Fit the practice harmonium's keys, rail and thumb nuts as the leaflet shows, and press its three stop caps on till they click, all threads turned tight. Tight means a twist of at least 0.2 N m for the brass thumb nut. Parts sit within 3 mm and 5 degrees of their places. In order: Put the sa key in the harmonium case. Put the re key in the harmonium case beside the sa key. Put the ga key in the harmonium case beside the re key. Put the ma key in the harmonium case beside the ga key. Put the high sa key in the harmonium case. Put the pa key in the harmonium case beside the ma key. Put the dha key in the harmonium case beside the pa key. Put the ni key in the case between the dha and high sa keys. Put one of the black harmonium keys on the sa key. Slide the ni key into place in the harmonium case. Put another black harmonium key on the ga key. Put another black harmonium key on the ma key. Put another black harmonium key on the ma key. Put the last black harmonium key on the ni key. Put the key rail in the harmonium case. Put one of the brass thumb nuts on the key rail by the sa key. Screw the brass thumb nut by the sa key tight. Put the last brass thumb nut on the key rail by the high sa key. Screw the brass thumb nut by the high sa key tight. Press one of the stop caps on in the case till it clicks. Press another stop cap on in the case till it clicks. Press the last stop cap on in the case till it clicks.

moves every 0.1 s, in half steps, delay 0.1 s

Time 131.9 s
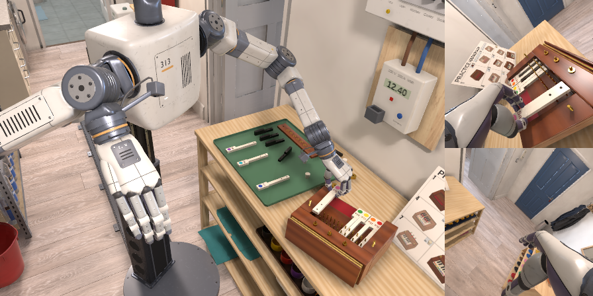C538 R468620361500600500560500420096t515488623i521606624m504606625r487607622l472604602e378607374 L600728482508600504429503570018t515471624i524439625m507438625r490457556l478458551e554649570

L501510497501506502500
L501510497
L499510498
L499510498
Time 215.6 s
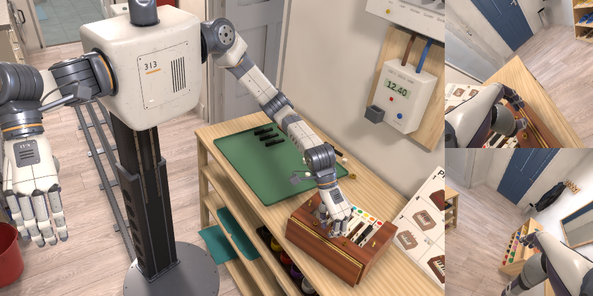C538 R429620360500600500537500407096t515488623i521606624m504606625r487607622l472604602e346607396 L580717430501600500452500588019t515470624i524437625m507436626r490460566l479461559e549672532

hold
hold
hold
L498500505t500503500i500497501m499497500
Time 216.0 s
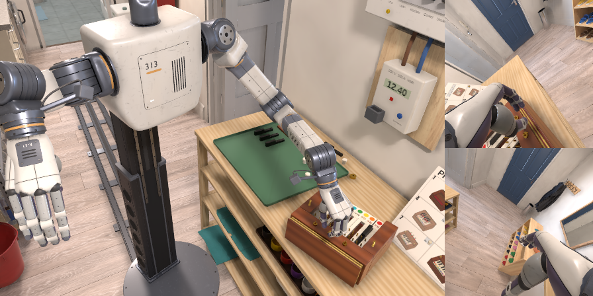C538 R430620360500600500537500407096t515488623i521606624m504606625r487607622l472604602e346607396 L581717431500600500452500588019t515470624i524437625m507436626r490460566l479461559e549672532

L498500516500498500500
L496498534500494500500i500497500
L495498553500490500500
L492498574500486500500
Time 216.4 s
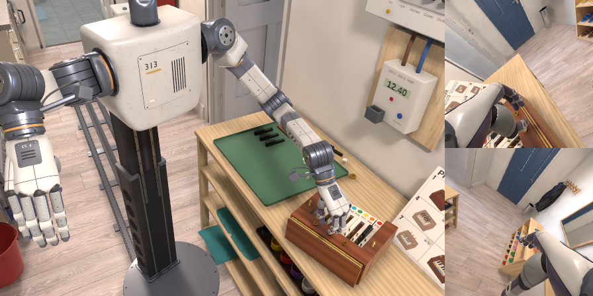C538 R430620360500600500537500407096t515488623i521606624m504606625r487607622l472604602e346607396 L580717435501600500450500587025t515473624i524434625m506433626r490460566l479461559e549672536

L489498590500484500500
L488498599500482500500
L488498603500480500500
L488498603500478500500
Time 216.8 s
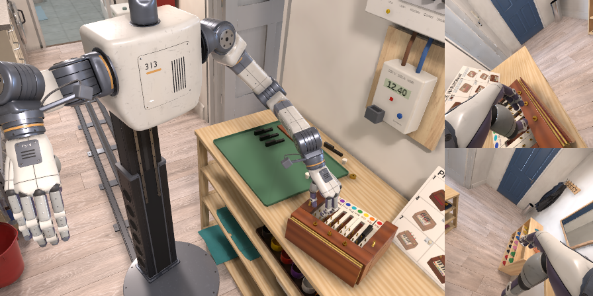C538 R430620360500600500537500407096t515488623i521606624m504606625r487607622l472604602e346607396 L578716454501600500440501580025t515473624i524433625m506433626r490460566l479461559e545670552

L486496604500476500500
L486496604500472500500
L486496604500470500500
L488498603500466500500
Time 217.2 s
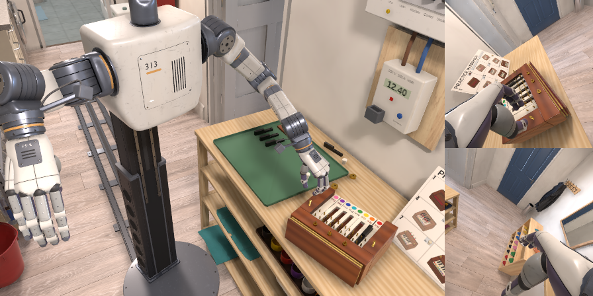C538 R430620360500600500537500407096t515488623i521606624m504606625r487607622l472604602e346607396 L575715475501600499426502567025t515473624i524433625m506433626r490460566l479461559e538664571

L488498603502464499500
L488500603503460501500
L488502603501456502500
L488508603500452500500
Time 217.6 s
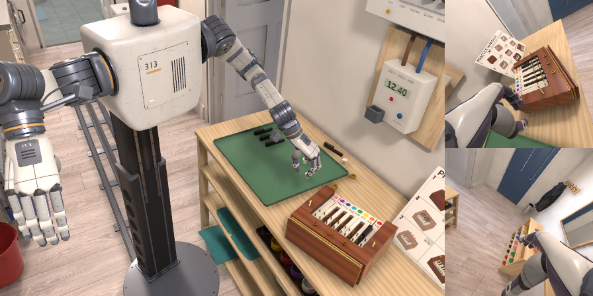C538 R430620360500600500537500407096t515488623i521606624m504606625r487607622l472604602e346607396 L572715497501600499411501546025t515473624i524433625m506433626r490460566l479461559e526658586

L486516604502448499500
L486524604502442499500e397508516
L486530604502440499500e401512504
L488536603502436499500e402520490
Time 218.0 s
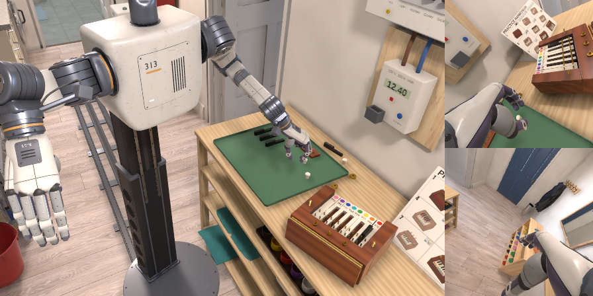C538 R430620360500600500537500407096t515488623i521606624m504606625r487607622l472604602e346607396 L570718518502600499400502509025t515473624i524433625m506433626r490460566l479461559e505658592

L486544604502432499500e406528478
L487546601500428500500e416532466
L488550603500424500500e428536457
L488550603502420499500e441542447
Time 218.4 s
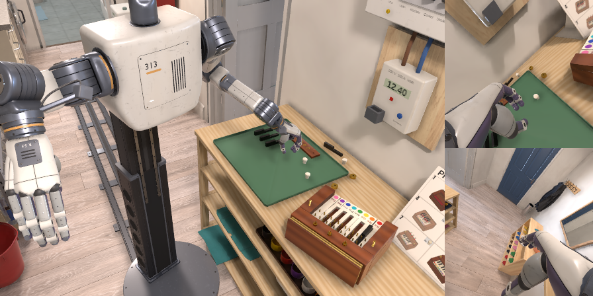C538 R430620360500600500537500407096t515488623i521606624m504606625r487607622l472604602e346607396 L567726539502600500408502461025t515473624i524433625m506433626r490460566l479461559e486662589

L487552601502418499500e456546442
L487552599501416502500e481540450
L487550601501414502500e505532464
L489546600502410499500e521534464
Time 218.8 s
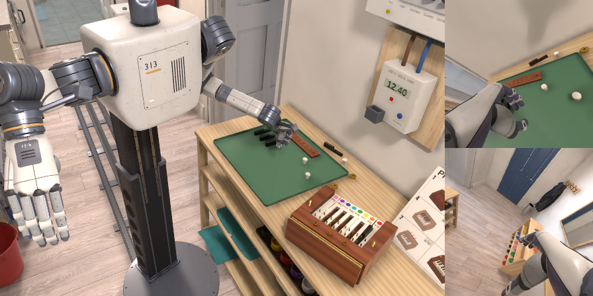C538 R430620360500600500537500407096t515488623i521606624m504606625r487607622l472604602e346607396 L564737561501600501445502417025t515473624i524433625m506433626r490460566l479461559e477670579

L489544600502408499500e530534465
L490538596501410502500e539534462
L490532592501414502500e545532461
L491526578500424500500e545528468
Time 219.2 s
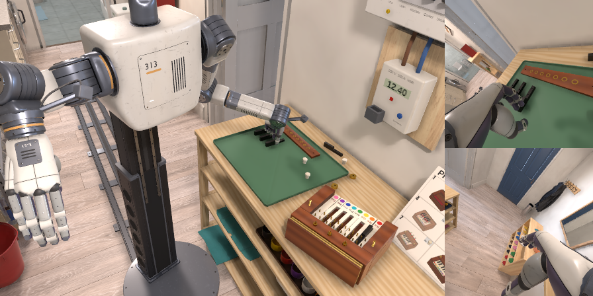C538 R430620360500600500537500407096t515488623i521606624m504606625r487607622l472604602e346607396 L561745582500600502506502400025t515473624i524433625m506433626r490460566l479461559e482676572

L494518562500440500500
L496510540501460502500
L499506520501476502500
L501502508
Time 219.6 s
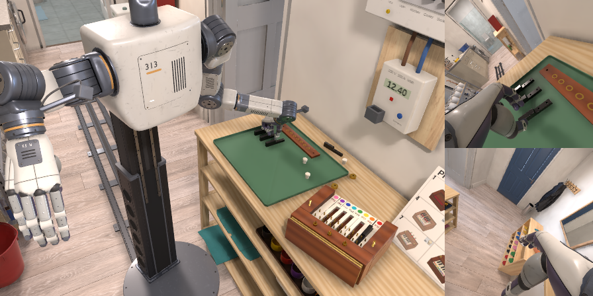C538 R430620360500600500537500407096t515488623i521606624m504606625r487607622l472604602e346607396 L560748594499600502543502410025t515473624i524433625m506433626r490460566l479461559e490680567

L501500502
hold
hold
hold
L501516502
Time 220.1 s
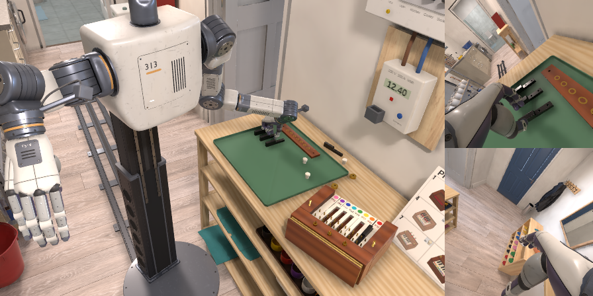C538 R430620360500600500537500407096t515488623i521606624m504606625r487607622l472604602e346607396 L560748594499600502545503411025t515473624i524433625m506433626r490460566l479461559e491681567

L501530502
L500536500
L500534500
L500530500
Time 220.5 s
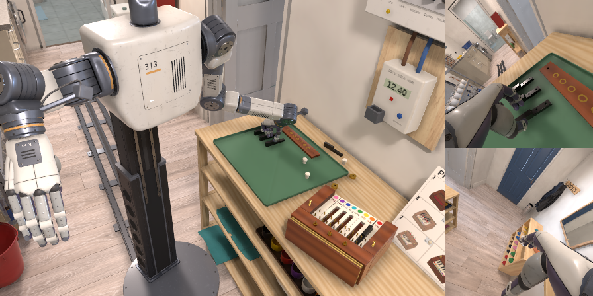C538 R430620360500600500537500407096t515488623i521606624m504606625r487607622l472604602e346607396 L560753595499600502545503411025t515473624i524433625m506433626r490460566l479461559e492682565

L500524500
L500514500
hold
hold
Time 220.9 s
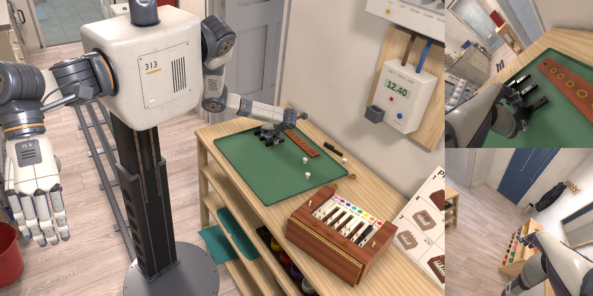C538 R430620360500600500537500407096t515488623i521606624m504606625r487607622l472604602e346607396 L560758595499600502545503411025t515473624i524433625m506433626r490460566l479461559e494682564

hold
Lt500494500i500504500m500506500
hold
Li500504500m500506500
Lt500496500i500505500m500506499
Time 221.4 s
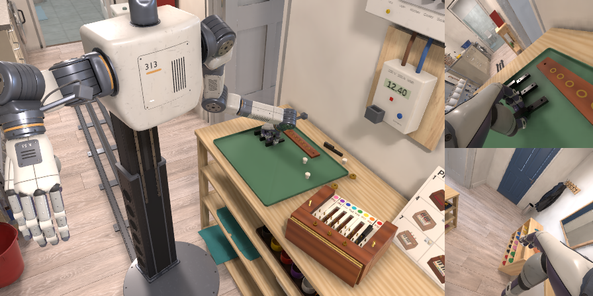C538 R430620360500600500537500407096t515488623i521606624m504606625r487607622l472604602e346607396 L560758595499600502545503411016t515468624i524436625m506438626r490460566l479461559e494682564

Lt500496500m500506499
Lt500496500i500505500m500505500
Lt500501500i500505500m500499500
Lt500496499i500501500m500502499
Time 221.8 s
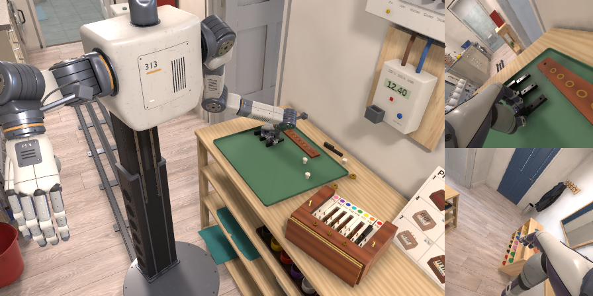C538 R430620360500600500537500407096t515488623i521606624m504606625r487607622l472604602e346607396 L560758595499600502545503411010t515467625i524441626m506443626r490460566l479461559e494682564

Lt500489496i499503498m500505497r500500498l500500499
Lt501482494i498505497m500508496r500500497l501500497
L500494500t502482494i498507497m500508496
L500480500r500500497l501499497
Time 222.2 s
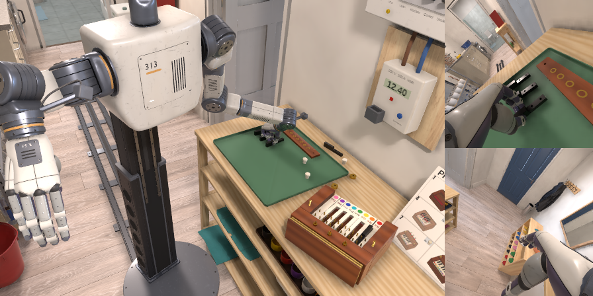C538 R430620360500600500537500407096t515488623i521606624m504606625r487607622l472604602e346607396 L560758595499600502545503411008t515465624i523441625m506443625r490460564l479461557e494682564

L501452497500502500500r500500497
L503418490500508500500m499508496l500500498e474484527
L508390476499524498500t501484494r500500497l500500498e466476539
L515378456500544500500e463468544
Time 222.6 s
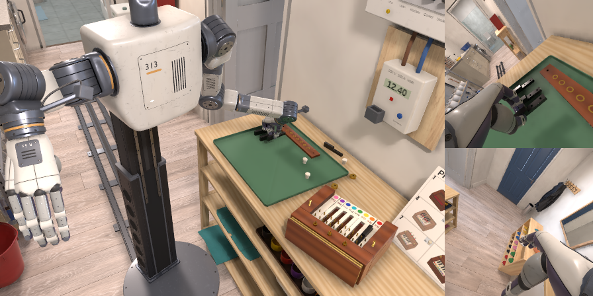C538 R430620360500600500537500407096t515488623i521606624m504606625r487607622l472604602e346607396 L560746593499600503541503409008t516465624i523441625m506443625r490460561l479460555e491681566

L526380432500566500500r500499497l500499498e470462550
L533388412500582500500e482456558
L536412398500594500500e493454560
L538446391500598500500r499499499l500499499e506454555
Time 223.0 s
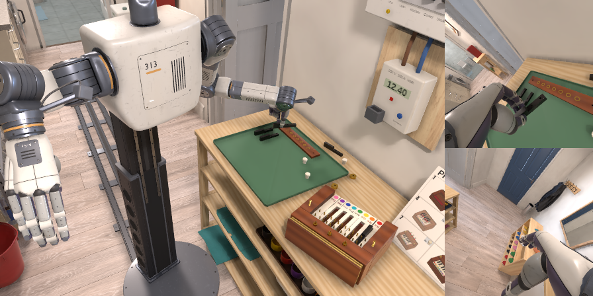C538 R430620360500600500537500407096t515488623i521606624m504606625r487607622l472604602e346607396 L566722579501600503494503400007t516464624i523441625m506443625r490459557l479460552e485673577

L539474389500598500500e519456549
L541492390498596501500e532458544
L541500390497592499500r500499499l500499499e543462539
L541502390497588499500e555466532
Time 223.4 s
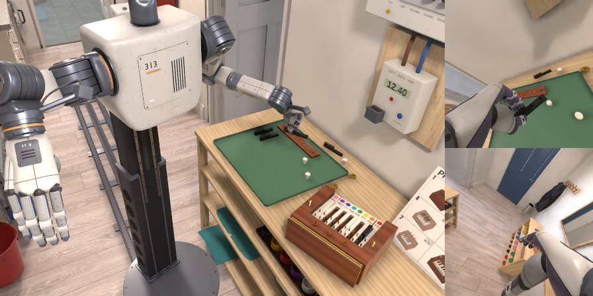C538 R430620360500600500537500407096t515488623i521606624m504606625r487607622l472604602e346607396 L574717557502600502433503426007t516464624i523441625m506443625r490459557l478459552e488665587

L541500388497584499500e568470526
L541500390498580501500e580472519
L540500391498574501500e587476510
L541500390497570499500e594478498
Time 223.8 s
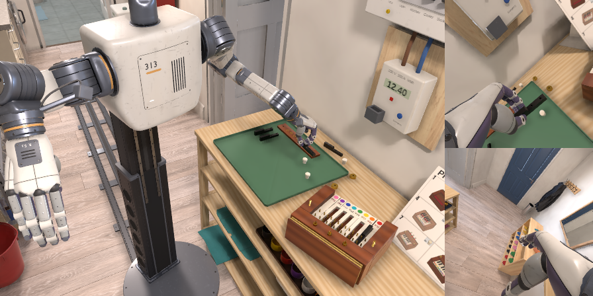C538 R430620360500600500537500407096t515488623i521606624m504606625r487607622l472604602e346607396 L582717534503600500403503475007t516464624i523441625m506443625r490458556l478458551e502659592

L541500390497564499500e600480487
L542500392498558501500e603484478
L543500389498554501500e602488465
L543500389498550501500e598492454
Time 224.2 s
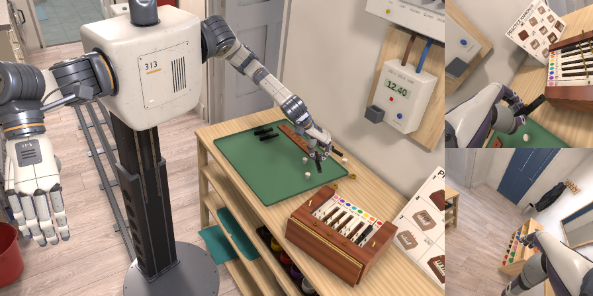C538 R430620360500600500537500407096t515488623i521606624m504606625r487607622l472604602e346607396 L590717512502600499402503518007t516464624i523441625m506443625r490458556l478458551e522655590

L543498389497544499500e588498445
L544498391497540499500
L542498392498536501500
L542500392498532501500
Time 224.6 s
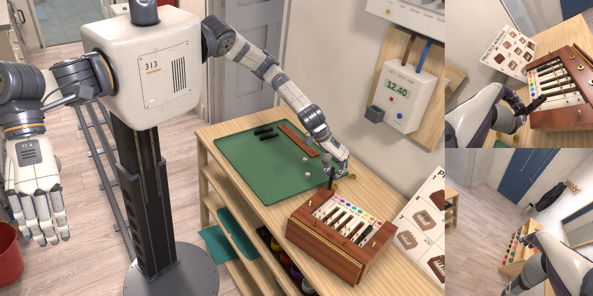C538 R430620360500600500537500407096t515488623i521606624m504606625r487607622l472604602e346607396 L599717490502600497412503547007t516464624i523441625m506443625r490458556l478458551e540655579

L543502389497528499500
L543508389497524499500
L541518394498522501500t500484495r500499500
L538534402500518500500
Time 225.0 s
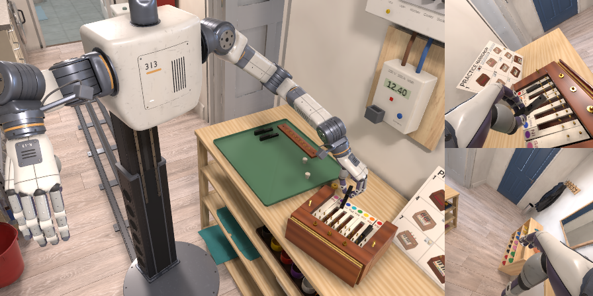C538 R430620360500600500537500407096t515488623i521606624m504606625r487607622l472604602e346607396 L607718467501600497422503563007t516464624i523441625m506443625r490458556l478458551e551660561

L531544418499514498500
L521548438497510499500
L515540462497506499500
L509528484
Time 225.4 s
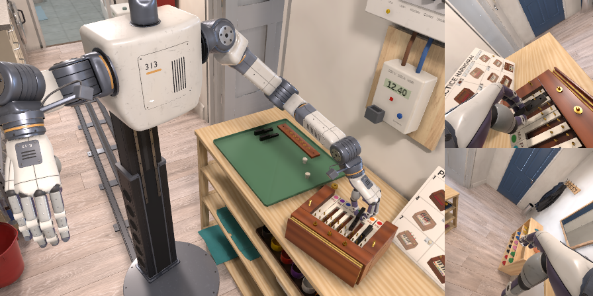C538 R430620360500600500537500407096t515488623i521606624m504606625r487607622l472604602e346607396 L613727452500600496429502570008t515464624i523441625m506443625r490457556l478458551e554666543

L503516497500502500500
L500506500
hold
hold
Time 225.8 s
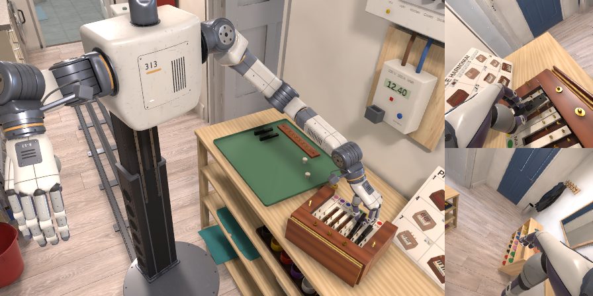C538 R430620360500600500537500407096t515488623i521606624m504606625r487607622l472604602e346607396 L614729451500600496430503571008t515464624i523441625m506443625r490457556l478458551e554667539

hold
L500504500501504497500
L500508500503514497500
L500510500503518497500
L500508500
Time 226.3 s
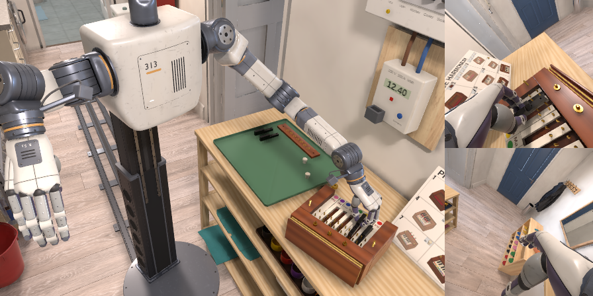C538 R430620360500600500537500407096t515488623i521606624m504606625r487607622l472604602e346607396 L614731451501600497434503575008t515464624i523441625m506443625r490457556l478458551e554666539

L498510501500504500500
L498510501
L497510499501500497500
L497510497506500493500
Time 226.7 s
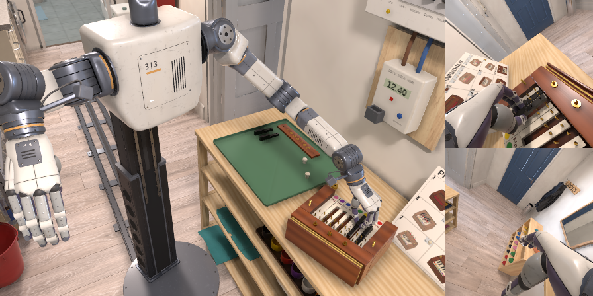C538 R430620360500600500537500407096t515488623i521606624m504606625r487607622l472604602e346607396 L613733451502600498437503577008t515464624i523441625m506443625r490457556l478458551e555666539

L497508497509500490500
L496506495509500490500
L497506497508500493500
L499508498
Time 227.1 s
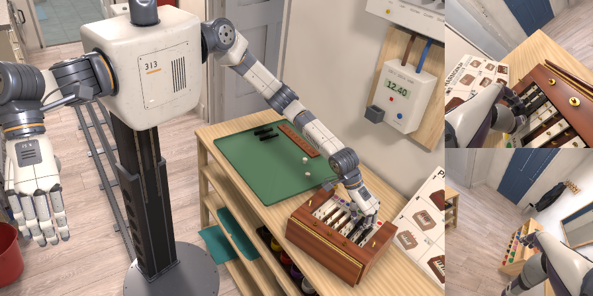C538 R430620360500600500537500407096t515488623i521606624m504606625r487607622l472604602e346607396 L613734450508600503437502577008t515464624i523441625m506443625r490457556l478458551e554667537

L500508500
L500510500
L500508500
hold
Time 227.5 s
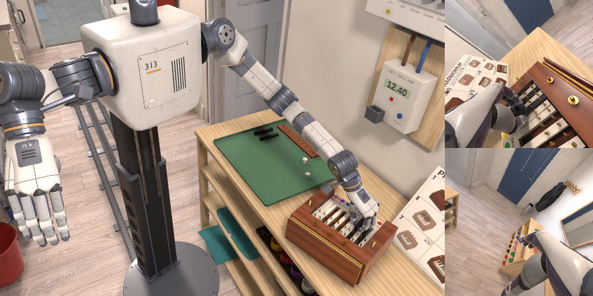C538 R430620360500600500537500407096t515488623i521606624m504606625r487607622l472604602e346607396 L613736450509600505437502577008t515464624i523441625m506443625r490457556l478458551e553668536

hold
L500502500t500491497i500504499m500505498
Lt500499500i500501500m500501500
Lt500502500i500498500m500498500
Lt500502500i500497500m500497500
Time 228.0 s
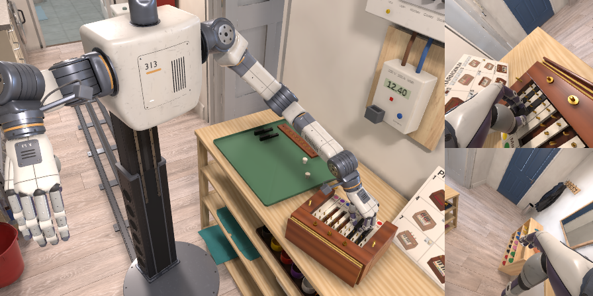C538 R430620360500600500537500407096t515488623i521606624m504606625r487607622l472604602e346607396 L613736450509600504437502577009t515466625i523441625m506443625r490457556l478458551e553668536

hold
Li499500500
Li500502500
Li500502500
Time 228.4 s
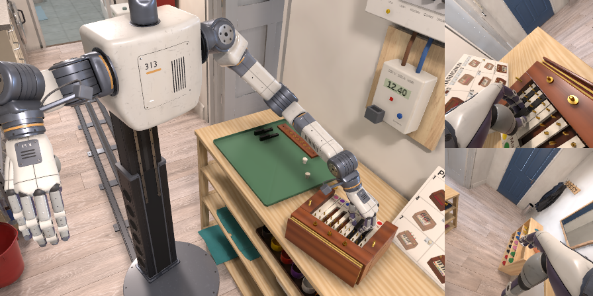C538 R430620360500600500537500407096t515488623i521606624m504606625r487607622l472604602e346607396 L613736450509600504437502577013t515468625i523439625m506441624r490457556l478458551e553668536

L500492500m500498501
L500476500
L500454504500498500500m500499500
L496434512500494500500m500499500r500502502l500501501
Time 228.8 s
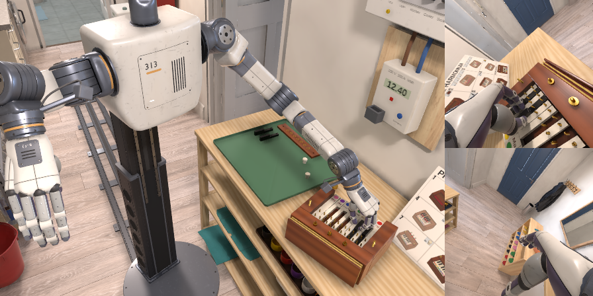C538 R430620360500600500537500407096t515488623i521606624m504606625r487607622l472604602e346607396 L613733450509600504437502577013t515468625i523440625m506440625r490457556l478458551e553668537

L490430530500484500500i500499500r500501504l501502505
L481446552498472501500r500503505l501503505
L471470580498458501500r500501506l501502505
L462488607499444503500l500500503
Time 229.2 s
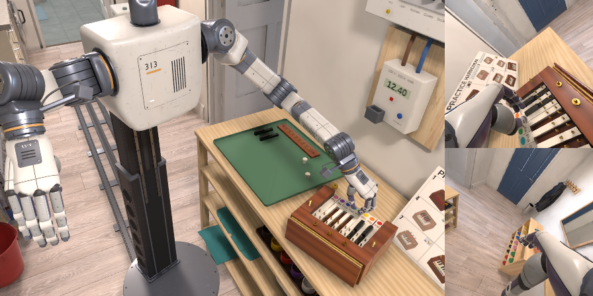C538 R430620360500600500537500407096t515488623i521606624m504606625r487607622l472604602e346607396 L610721458508600505426503567013t515468625i523439625m506439625r490460561l479461555e553666545

L455498622499434503500r500499503l500500503e450504583
L453502629498430501500r500500502
L452502632500428500500r500500502
L452504632501428502500
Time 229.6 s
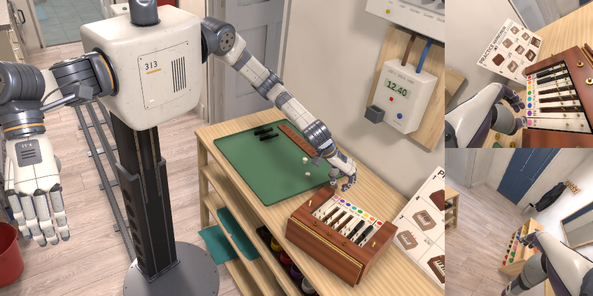C538 R430620360500600500537500407096t515488623i521606624m504606625r487607622l472604602e346607396 L601720483505600506404503527014t515468625i523439625m506439625r490460565l478461559e543666562

L452506632499428503500
L452512632498428501500e426504552
L451518634500426500500e423504544
L450526633500428500500e417508536
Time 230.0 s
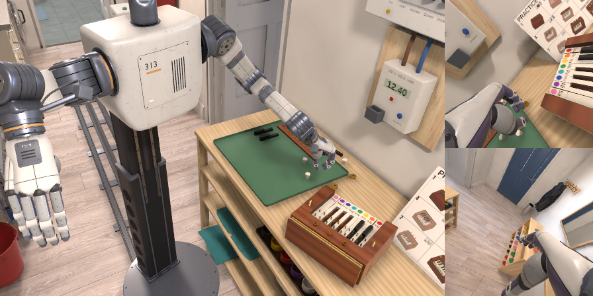C538 R430620360500600500537500407096t515488623i521606624m504606625r487607622l472604602e346607396 L590721510501600505403502476014t515468625i523439625m506439625r490460566l479461559e529667575

L450532633500428500500e415510528
L449540635500428500500e412510521
L449544635500426500500e413508514
L449548635500426500500e417508506
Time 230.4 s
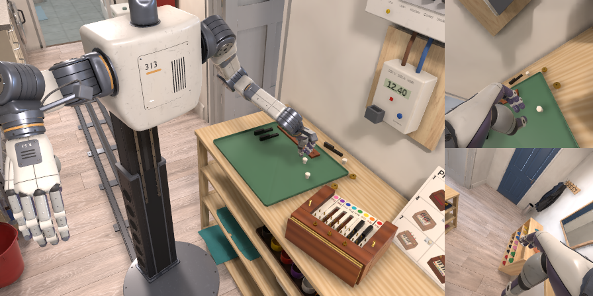C538 R430620360500600500537500407096t515488623i521606624m504606625r487607622l472604602e346607396 L580727537499600504427502432014t515468625i523439625m506439625r490460566l479461559e511669582

L450550633500428500500e425508499
L449552635502428499500e431510492
L450548633501428497500e442510488
L449546631501428497500e454510486
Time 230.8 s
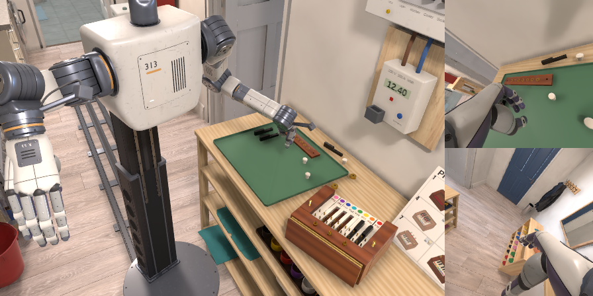C538 R430620360500600500537500407096t515488623i521606624m504606625r487607622l472604602e346607396 L570737565499600503470502405014t515468625i523439625m506439625r490460566l479461559e495670582

L449544631502430499500e466510485
L452538627502432499500e480510486
L457532617501436497500e491508488
L463524600501444497500
